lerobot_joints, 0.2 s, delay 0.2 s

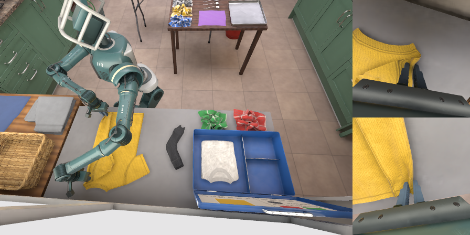R joints 84 -9 -94 100 83 -88 61, 273 128 796, 0 1 -100, 74 -68 0, 11. L joints 85 55 -90 64 -90 83 58, 544 440 796, 2 -1 -100, 75 -66 2, 12. Torso joints 276. Base. Camera 177 865 1725, -25 -39 -89, -78 62 -5
{"right_j1.pos": 83.7, "right_j2.pos": -8.6, "right_j3.pos": -94.2, "right_j4.pos": 99.9, "right_j5.pos": 83.2, "right_j6.pos": -87.6, "right_j7.pos": 61.4, "right_grip.pos": 10, "left_j1.pos": 84.7, "left_j2.pos": 54.9, "left_j3.pos": -90.5, "left_j4.pos": 64.3, "left_j5.pos": -90.3, "left_j6.pos": 83.4, "left_j7.pos": 57.8, "left_grip.pos": 11, "t1.pos": 276.2, "forward.pos": 0.0, "left.pos": 0.0, "turn_left.pos": 0.0}

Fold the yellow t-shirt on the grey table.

{"right_j1.pos": 83.4, "right_j2.pos": -9.4, "right_j3.pos": -94.5, "right_j4.pos": 99.6, "right_j5.pos": 82.9, "right_j6.pos": -87.5, "right_j7.pos": 61.9, "right_grip.pos": 7, "left_j1.pos": 84.3, "left_j2.pos": 55.9, "left_j3.pos": -90.5, "left_j4.pos": 65.2, "left_j5.pos": -90.3, "left_j6.pos": 82.9, "left_j7.pos": 57.6, "left_grip.pos": 7, "t1.pos": 275.8, "forward.pos": -0.1, "left.pos": 0.1, "turn_left.pos": 0.0}
